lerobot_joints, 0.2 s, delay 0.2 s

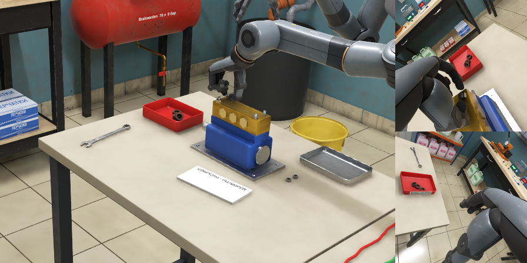R joints 9 10 -18 135 -1 -106 22, 479 -174 264, 0 0 -100, 100 0 0, 96, tips 17 -13 122, 29 106 123, 6 107 125, -18 107 121. L joints 31 59 -44 110 61 -52 4, 568 166 143, -2 0 -100, -71 70 1, 9, tips 16 -28 108, 26 -64 109, 6 -43 73, -13 -40 64. Torso joints 740. Base. Camera 635 1745 787, 0 -90 -43, -100 -3 5
{"right_j1.pos": 9.3, "right_j2.pos": 9.6, "right_j3.pos": -17.5, "right_j4.pos": 135.0, "right_j5.pos": -1.5, "right_j6.pos": -106.0, "right_j7.pos": 21.8, "right_grip.pos": 100, "right_thumb_x.pos": 16.9, "right_thumb_y.pos": -12.7, "right_thumb_z.pos": 121.9, "right_index_x.pos": 29.1, "right_index_y.pos": 106.0, "right_index_z.pos": 123.5, "right_middle_x.pos": 5.6, "right_middle_y.pos": 107.0, "right_middle_z.pos": 124.6, "right_ring_x.pos": -18.0, "right_ring_y.pos": 106.8, "right_ring_z.pos": 121.1, "left_j1.pos": 30.8, "left_j2.pos": 58.9, "left_j3.pos": -44.4, "left_j4.pos": 110.4, "left_j5.pos": 60.9, "left_j6.pos": -52.0, "left_j7.pos": 4.5, "left_grip.pos": 9, "left_thumb_x.pos": 16.1, "left_thumb_y.pos": -28.3, "left_thumb_z.pos": 107.6, "left_index_x.pos": 25.5, "left_index_y.pos": -64.3, "left_index_z.pos": 109.1, "left_middle_x.pos": 5.6, "left_middle_y.pos": -43.5, "left_middle_z.pos": 72.5, "left_ring_x.pos": -13.1, "left_ring_y.pos": -40.1, "left_ring_z.pos": 64.4, "t1.pos": 739.6, "forward.pos": 0.0, "left.pos": 0.0, "turn_left.pos": 0.0}

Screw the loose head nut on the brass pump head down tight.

{"right_j1.pos": 9.3, "right_j2.pos": 9.6, "right_j3.pos": -17.5, "right_j4.pos": 134.9, "right_j5.pos": -1.5, "right_j6.pos": -105.9, "right_j7.pos": 21.8, "right_grip.pos": 100, "right_thumb_x.pos": 16.8, "right_thumb_y.pos": -12.7, "right_thumb_z.pos": 121.9, "right_index_x.pos": 29.1, "right_index_y.pos": 105.9, "right_index_z.pos": 123.5, "right_middle_x.pos": 5.6, "right_middle_y.pos": 107.0, "right_middle_z.pos": 124.6, "right_ring_x.pos": -18.0, "right_ring_y.pos": 106.8, "right_ring_z.pos": 121.1, "left_j1.pos": 24.1, "left_j2.pos": 47.2, "left_j3.pos": -43.8, "left_j4.pos": 114.3, "left_j5.pos": 19.9, "left_j6.pos": -74.0, "left_j7.pos": 58.7, "left_grip.pos": 2, "left_thumb_x.pos": 17.1, "left_thumb_y.pos": -33.3, "left_thumb_z.pos": 107.6, "left_index_x.pos": 25.5, "left_index_y.pos": -58.6, "left_index_z.pos": 109.2, "left_middle_x.pos": 5.6, "left_middle_y.pos": -43.5, "left_middle_z.pos": 74.8, "left_ring_x.pos": -13.2, "left_ring_y.pos": -40.1, "left_ring_z.pos": 66.2, "t1.pos": 739.6, "forward.pos": 0.0, "left.pos": 0.0, "turn_left.pos": 0.0}
